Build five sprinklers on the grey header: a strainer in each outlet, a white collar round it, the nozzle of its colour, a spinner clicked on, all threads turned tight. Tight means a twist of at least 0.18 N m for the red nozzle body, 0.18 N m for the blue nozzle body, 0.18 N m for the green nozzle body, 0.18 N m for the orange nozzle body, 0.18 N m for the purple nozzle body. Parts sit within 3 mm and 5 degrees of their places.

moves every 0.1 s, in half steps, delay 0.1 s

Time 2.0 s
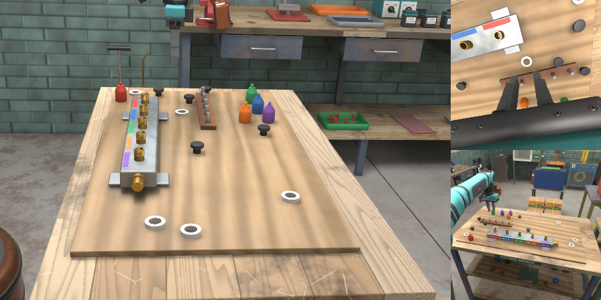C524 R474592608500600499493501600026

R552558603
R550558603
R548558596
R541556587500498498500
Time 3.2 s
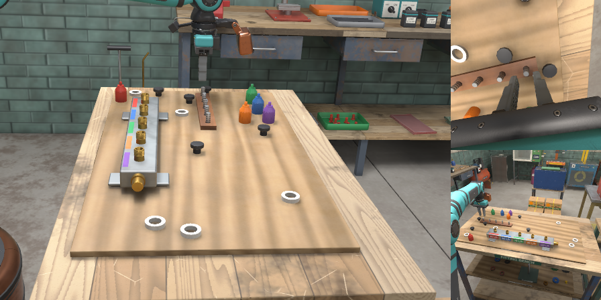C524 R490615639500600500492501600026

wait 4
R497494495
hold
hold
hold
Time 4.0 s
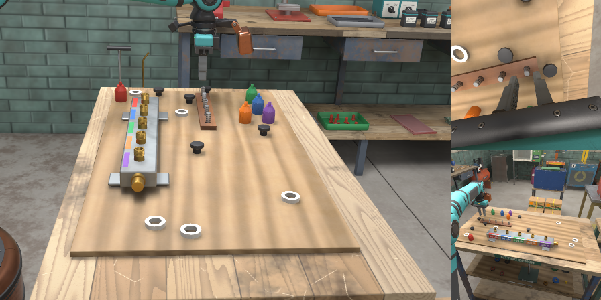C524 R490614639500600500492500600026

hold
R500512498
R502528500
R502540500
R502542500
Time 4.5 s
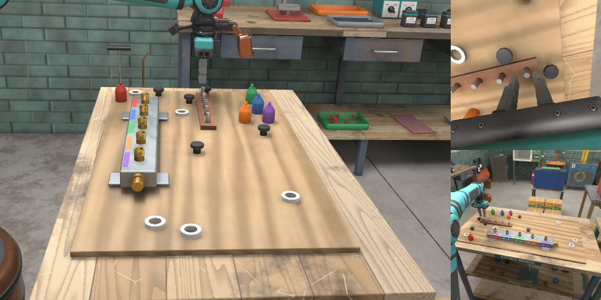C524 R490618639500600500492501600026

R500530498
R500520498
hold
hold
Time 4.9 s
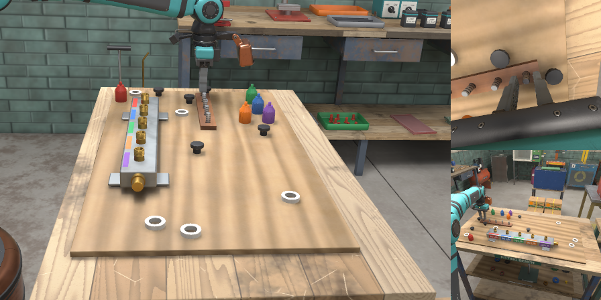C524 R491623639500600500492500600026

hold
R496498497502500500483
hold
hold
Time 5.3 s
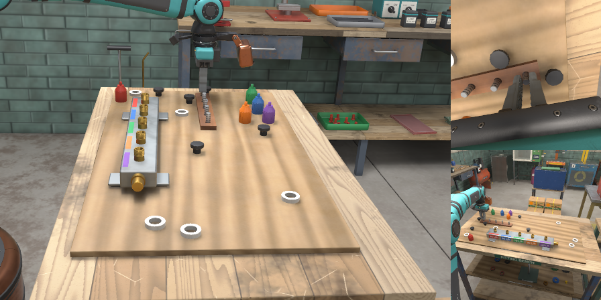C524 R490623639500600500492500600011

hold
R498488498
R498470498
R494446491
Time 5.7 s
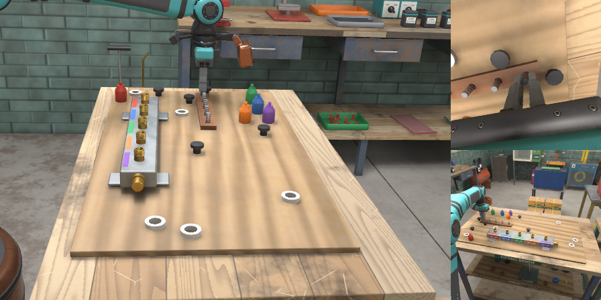C524 R490623639500600500492500600011

R484426479
R467418457
R451418434
R440428418
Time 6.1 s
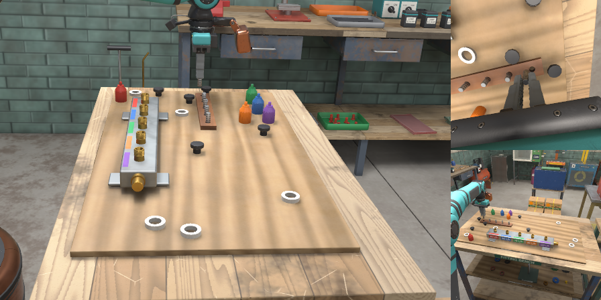C524 R487611634500600500492500600011

R433438409
R430450404
R426458401
R427466397
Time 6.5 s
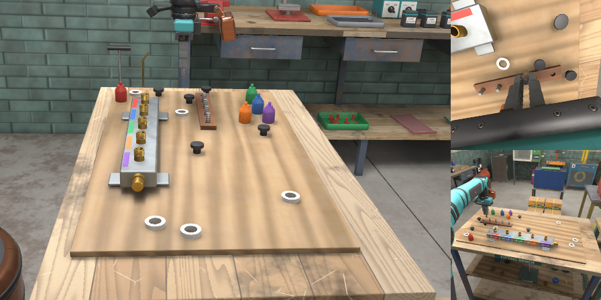C524 R476601619500600501492499600011

R425472397
R428482402
R433494411
R446508427
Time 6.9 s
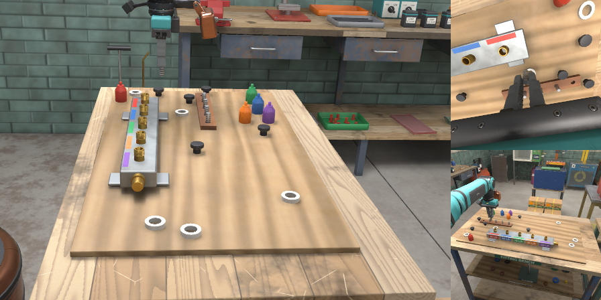C524 R461597599500600501492499600011

R463522448
R477528469
R488524488
R494514497
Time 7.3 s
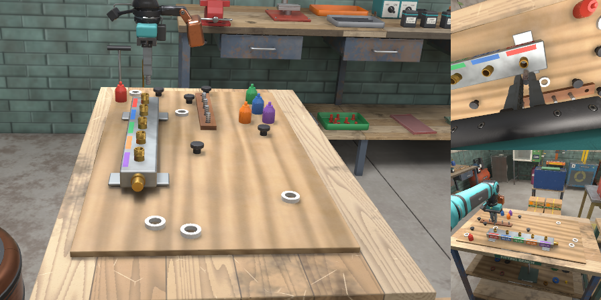C524 R457600592500600501492499600011

hold
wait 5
R498498502
hold
hold
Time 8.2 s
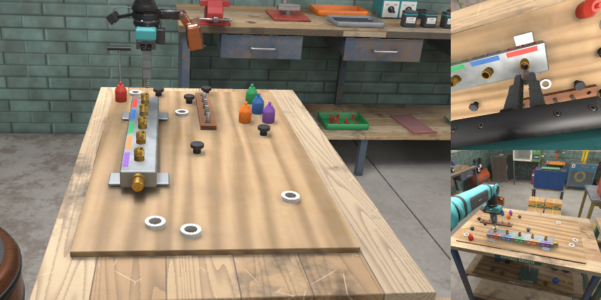C524 R456602592500600500492500600011

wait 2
R496502497
R494506497
R492508497
R490510498
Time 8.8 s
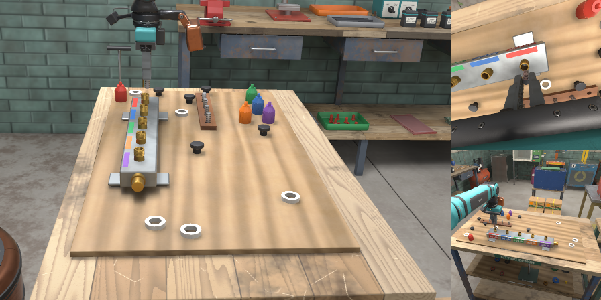C524 R456603592500600500492500600011

R490510498
R492510499
R496510497
R498510498
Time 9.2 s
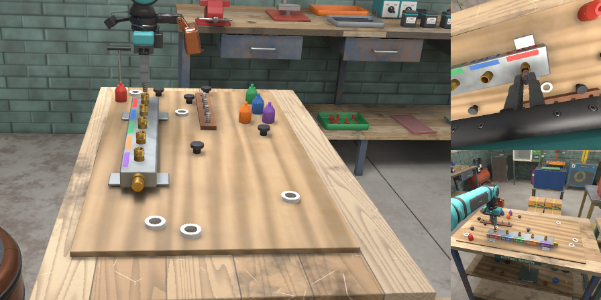C524 R455605592500600500492500600011

R498512500
R498512500
R498512500
R498512500
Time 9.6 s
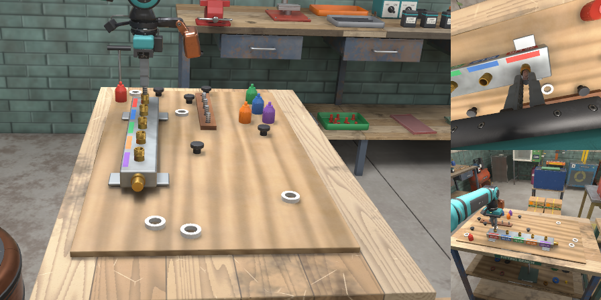C524 R455607592500600500492500600011

R498512500
R498512500
R498512500
R498512500
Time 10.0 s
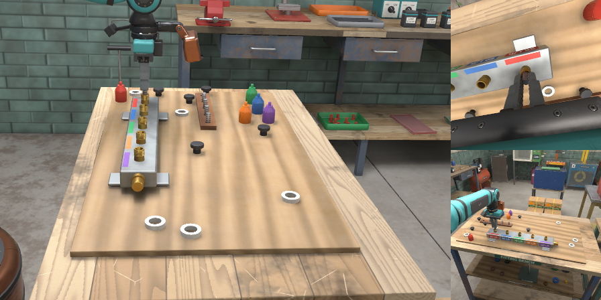C524 R455610592500600500492500600011

R498510500
R498506500
hold
hold
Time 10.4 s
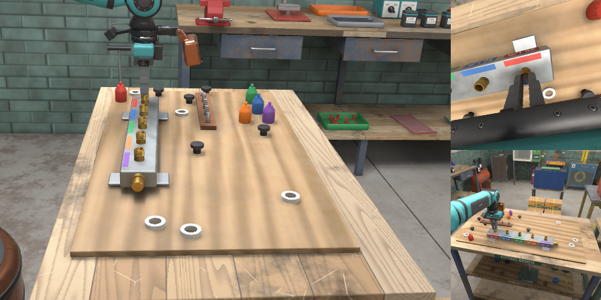C524 R455612592500600500492500600011

hold
R498498500500500500515
hold
hold
hold
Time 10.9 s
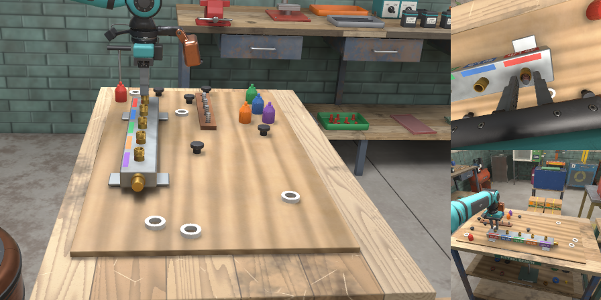C524 R455612592500600500492500600026

R498488500
R500470500
R510450510
R528436525
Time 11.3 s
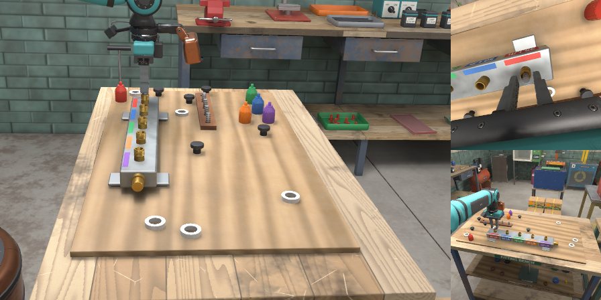C524 R455609592500600500492500600026

R550442548500498500500
R573460568
R587486581
R594508586
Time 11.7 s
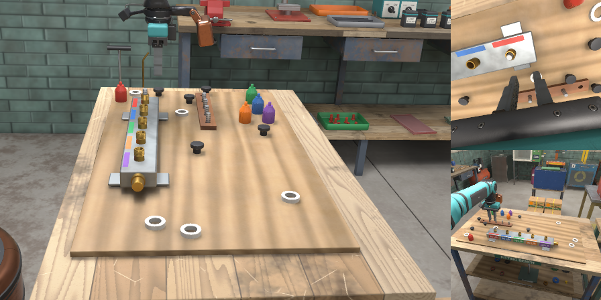C524 R465600601500600500491500600026

R592524586
R591536584
R581546578
R573552568
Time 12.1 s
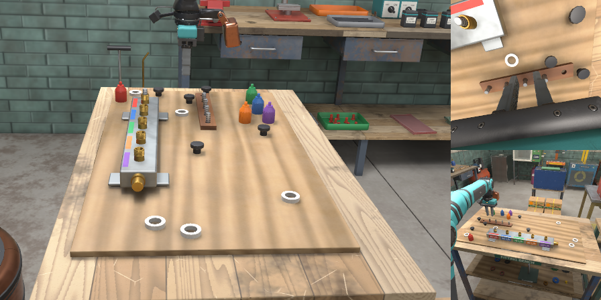C524 R481605616500600500491500600026

R555552553
R539550533
R519540518
R507526507
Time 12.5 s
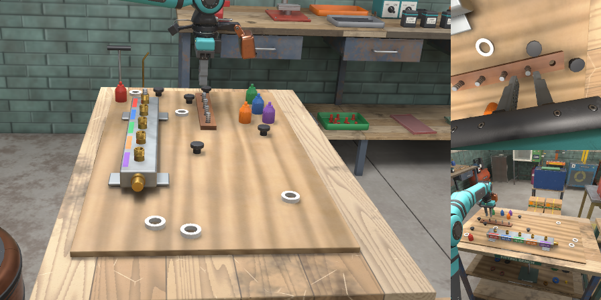C524 R491615625500600500491500600026

R500514502
hold
R498500498
hold
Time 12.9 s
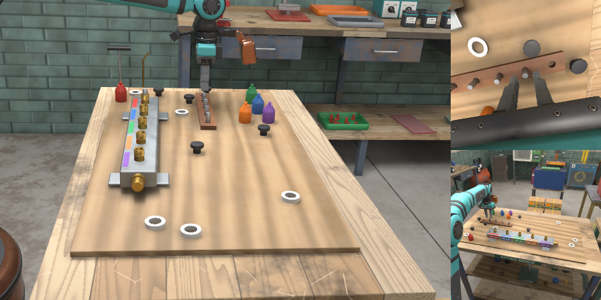C524 R492618625500600500491500600026

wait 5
R498514498
R499530496
R498534498
R498524498
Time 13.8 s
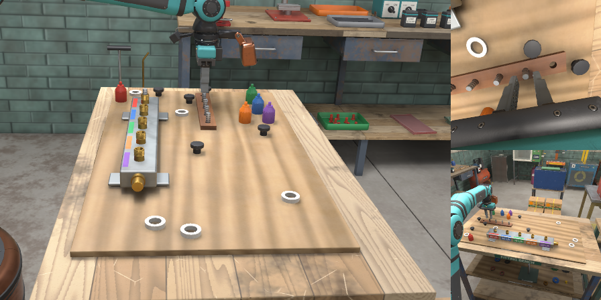C524 R492621625500600500491500600026

hold
hold
hold
R498496498500498500483
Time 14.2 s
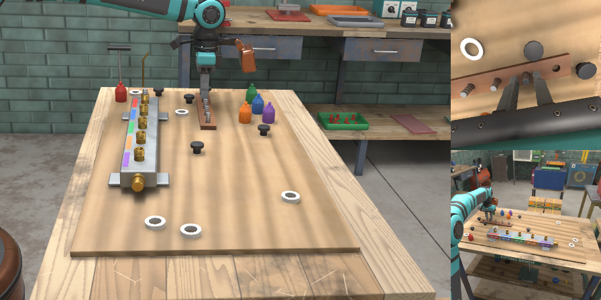C524 R492623625500600500491500600026

hold
hold
R498498500
R498488500
R498472500
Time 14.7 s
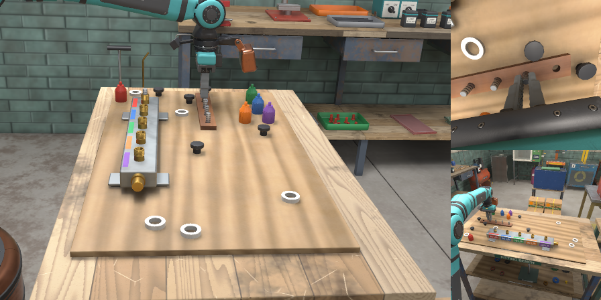C524 R492623625500600500490500599011

R494450491
R484432477
R472424454
R457426433
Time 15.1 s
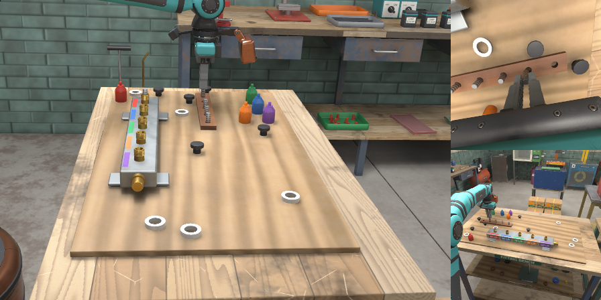C524 R491615623500600500490500599011

R448434417
R441444408
R438454403
R437462399
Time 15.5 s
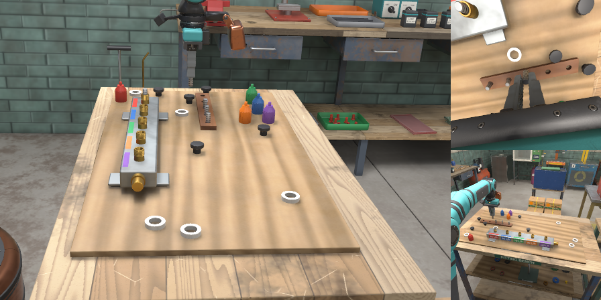C524 R482604609500600500490500599011

R435468399
R437472399
R435478399
R435484399
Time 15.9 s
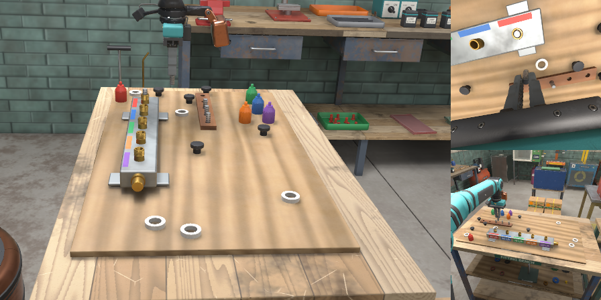C524 R471599591500600501490499599011

R436492403
R443502410
R454512429
R468524452
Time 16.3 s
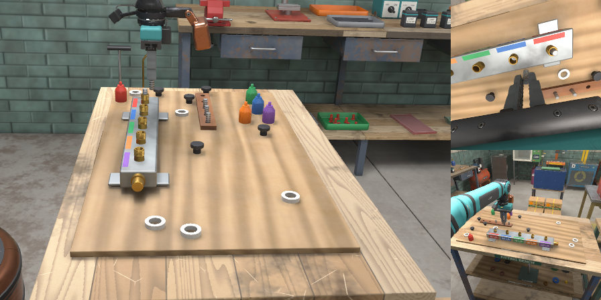C524 R459599573500600501490499599011

R481528472
R492524488
R496512497
R498504500
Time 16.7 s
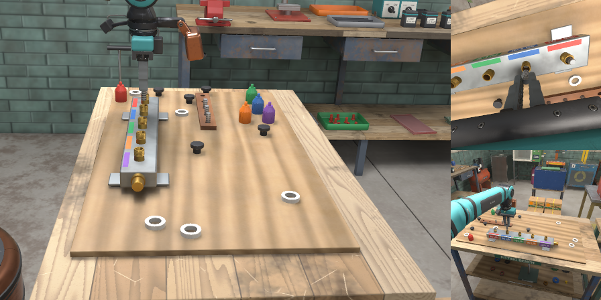C524 R457603570500600500490500599011

hold
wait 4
R497498504
hold
hold
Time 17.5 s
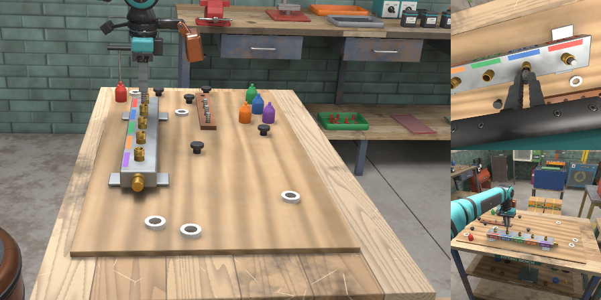C524 R457603570500600500490500599011

hold
hold
R498500500
R498504500
R498510500
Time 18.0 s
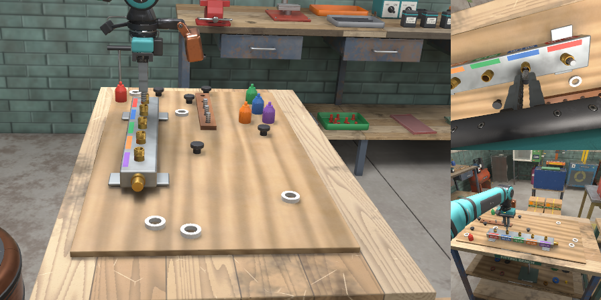C524 R457604570500600500490500599011

R498512500
R498512500
R498510500
R498510500
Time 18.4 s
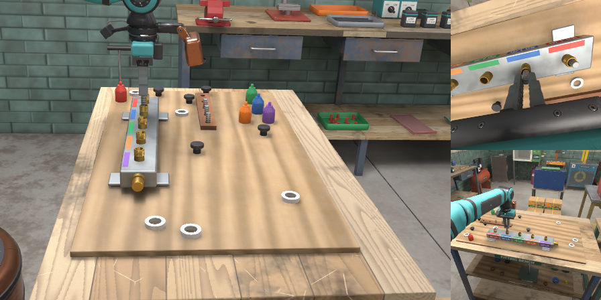C524 R457606570500600500490500599011

R498512500
R498512500
R498512500
R498512500
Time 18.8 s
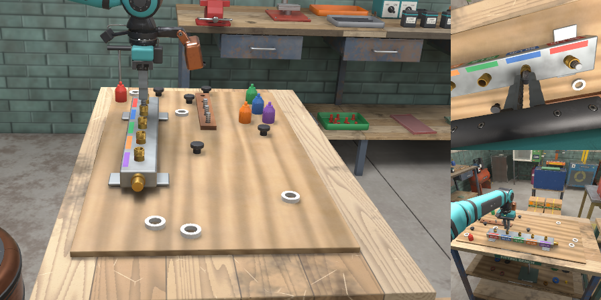C524 R457608570500600500490500599011

R498512502
R498512502
R498512500
R498508500
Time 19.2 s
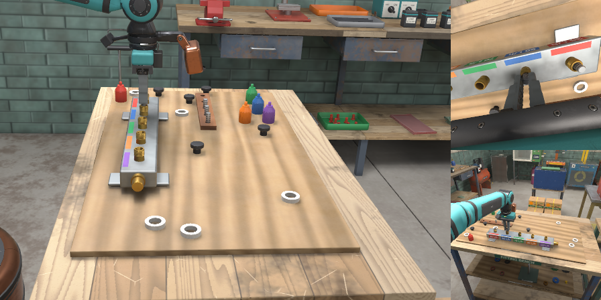C524 R457611570500600500490500599011

hold
hold
R498498500500500500515
hold
hold
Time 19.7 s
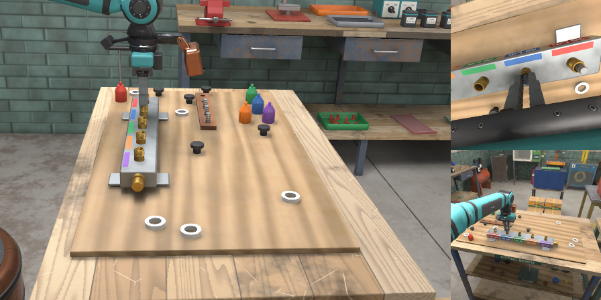C524 R457612570500600500490500599017

hold
hold
R500484502
R501466504
R516450521
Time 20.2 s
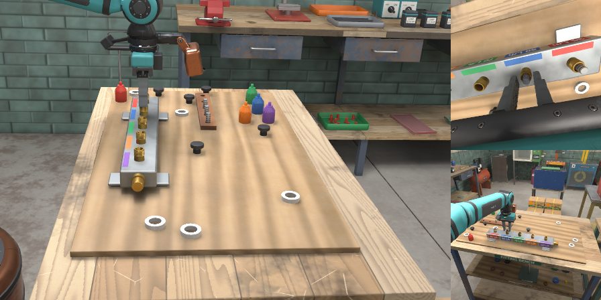C524 R457612570500600500490500599026

R535444543
R559456570
R575474589
R583494601
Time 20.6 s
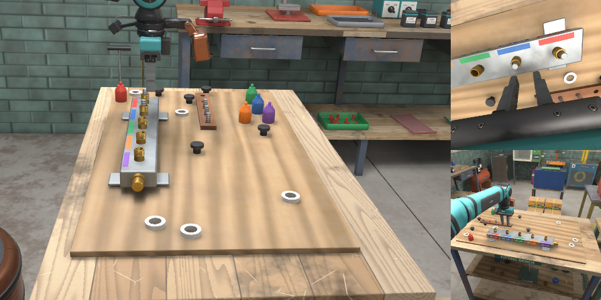C524 R462603576500600500490500599026

R587510603
R585522603
R583532601
R577540593
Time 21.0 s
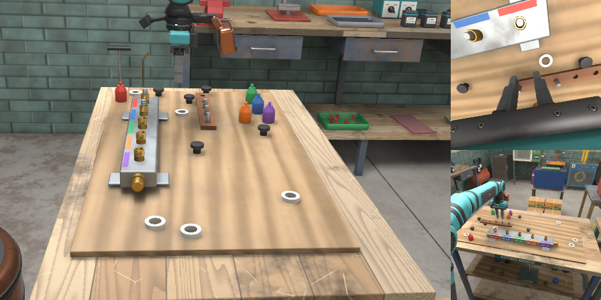C524 R478604594499600500490500599026

R567546581
R550546560
R533546541
R519536520
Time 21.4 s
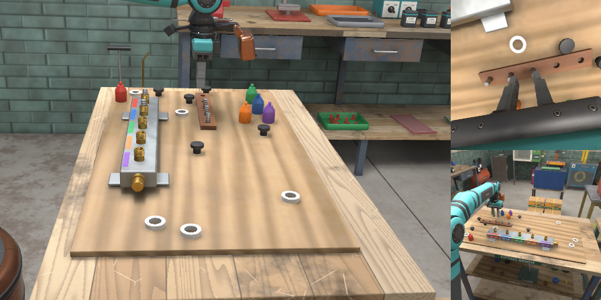C524 R491612609499600500490500599026

R507526507
R500512502
hold
hold
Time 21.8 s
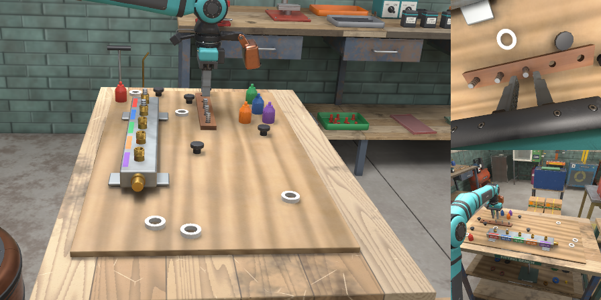C524 R493618612500600500490500599026

hold
hold
hold
R498496498
R499496496
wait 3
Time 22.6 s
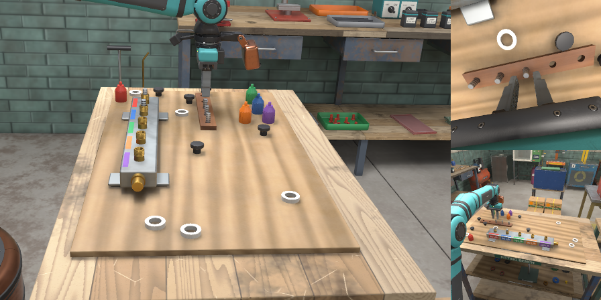C524 R493618611500600500490500599026

R498516500
R498532498
R500534498
R500522498
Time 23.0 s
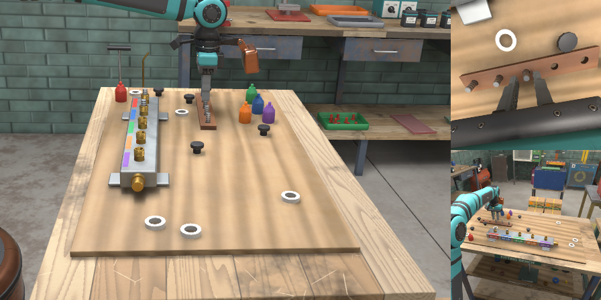C524 R493622611500600500490500599026

hold
hold
R498498500
R498498500500500498483
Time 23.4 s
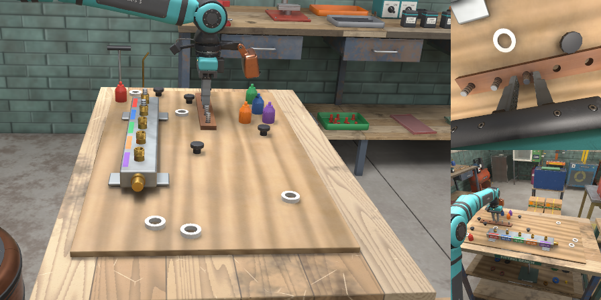C524 R493623611500600500490500599026

hold
hold
hold
R498486498
R498470498
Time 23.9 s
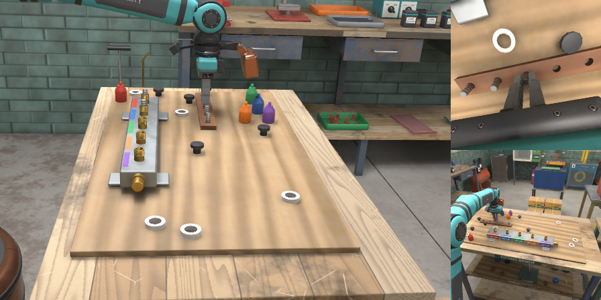C524 R493623611500600500490500599011

R492448488
R483430472
R469422446
R457424421
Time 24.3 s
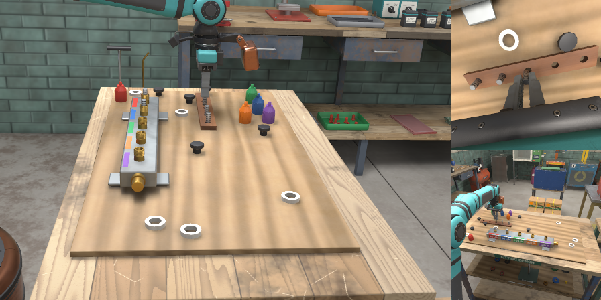C524 R492616610500600500490500599011

R448436403
R444446396
R440456392
R441464390
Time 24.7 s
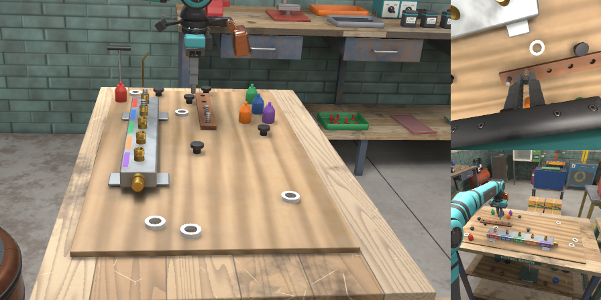C524 R483604592501600501490499599011

R439470387
R437474387
R438480385
R438484385
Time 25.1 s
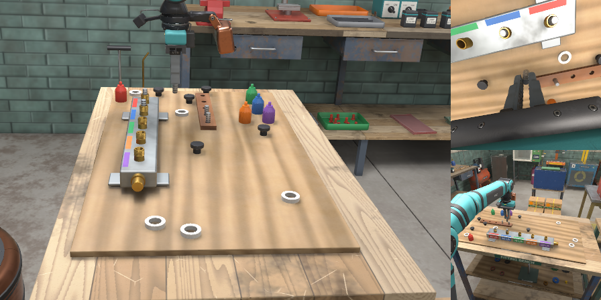C524 R472599572501600501490499599011

R440492392
R445500401
R455512421
R468524443
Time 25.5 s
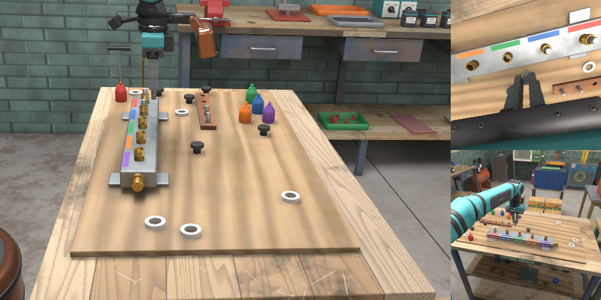C524 R463598556501600501490499599011

R481528468
R490524486
hold
R498504502
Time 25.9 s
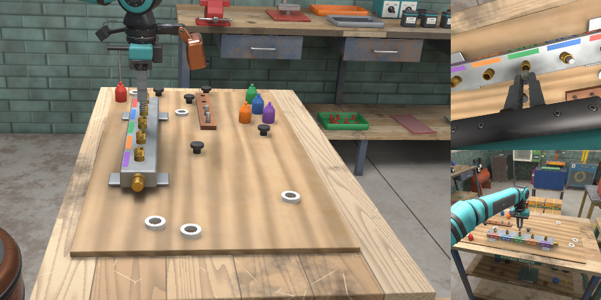C524 R459602548500600501490499599011

R498500502
hold
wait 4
R497498504
hold
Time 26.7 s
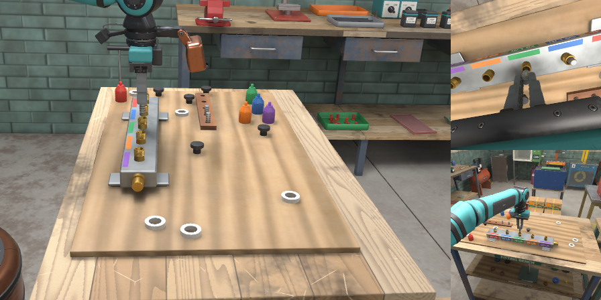C524 R459603548500600500490500599011

hold
hold
hold
R498500500
R498504500
